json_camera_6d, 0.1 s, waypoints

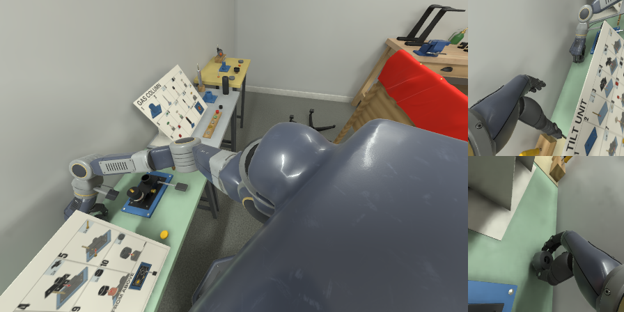R -500 237 572, -12 59 80, -46 68 -57, 39, tips 15 20 124, 24 73 125, 6 73 125, -9 41 58, -21 39 53. L -484 327 117, 0 64 77, 61 61 -51, 96, tips 15 12 123, 21 -106 124, 4 -106 125, -13 -107 122, -28 -104 102. Base. Head -57 50. Camera 625, 0 -64 -77
{"right": {"position": [-0.500, 0.237, 0.572], "rotation": [0.880, 0.437, -0.187, -0.460, 0.683, -0.567], "gripper": 0.039, "thumb": [0.015, 0.020, 0.124], "index": [0.024, 0.073, 0.125], "middle": [0.006, 0.073, 0.125], "ring": [-0.009, 0.041, 0.058], "little": [-0.021, 0.039, 0.053]}, "left": {"position": [-0.484, 0.327, 0.117], "rotation": [0.796, -0.463, 0.390, 0.605, 0.613, -0.508], "gripper": 0.096, "thumb": [0.015, 0.012, 0.123], "index": [0.021, -0.106, 0.124], "middle": [0.004, -0.106, 0.125], "ring": [-0.013, -0.107, 0.122], "little": [-0.028, -0.104, 0.102]}, "base": [0.000, 0.000, 0.000], "head": [-1.003, 0.876]}

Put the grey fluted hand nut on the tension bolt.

{"right": {"position": [-0.478, 0.191, 0.541], "rotation": [0.950, 0.303, -0.075, -0.284, 0.739, -0.610], "gripper": 0.025, "thumb": [0.018, 0.049, 0.116], "index": [0.022, 0.058, 0.122], "middle": [0.005, 0.059, 0.121], "ring": [-0.009, 0.041, 0.057], "little": [-0.021, 0.040, 0.052]}, "left": {"position": [-0.484, 0.327, 0.117], "rotation": [0.796, -0.461, 0.392, 0.605, 0.614, -0.507], "gripper": 0.096, "thumb": [0.015, 0.012, 0.123], "index": [0.021, -0.106, 0.124], "middle": [0.004, -0.106, 0.125], "ring": [-0.013, -0.107, 0.122], "little": [-0.028, -0.104, 0.102]}, "base": [0.000, 0.000, 0.000], "head": [-0.988, 0.874]}
